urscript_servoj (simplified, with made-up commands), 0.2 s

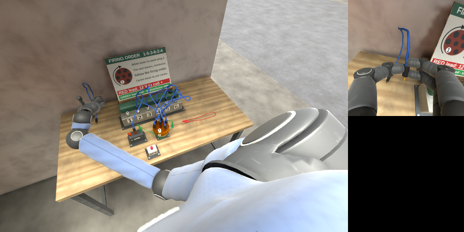R joints 21 -7 -28 93 62 -44 57, 946 -79 229, 84 -30 -45, -25 -95 18, 5, tips 0 -15 157, 15 10 160, -15 15 160. Torso joints 938. Base. Head -38 50. Camera 118 -50 900, 50 -40 -77, -62 -78 0
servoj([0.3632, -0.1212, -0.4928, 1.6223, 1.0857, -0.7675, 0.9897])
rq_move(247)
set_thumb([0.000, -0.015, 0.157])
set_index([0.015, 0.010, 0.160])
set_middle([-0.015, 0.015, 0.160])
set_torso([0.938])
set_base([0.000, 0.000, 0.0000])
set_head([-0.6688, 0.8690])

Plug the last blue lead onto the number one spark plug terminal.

servoj([0.3531, -0.1282, -0.5405, 1.5633, 1.2459, -0.5371, 1.1133])
rq_move(255)
set_thumb([0.000, 0.000, 0.147])
set_index([0.015, -0.004, 0.151])
set_middle([-0.015, 0.000, 0.152])
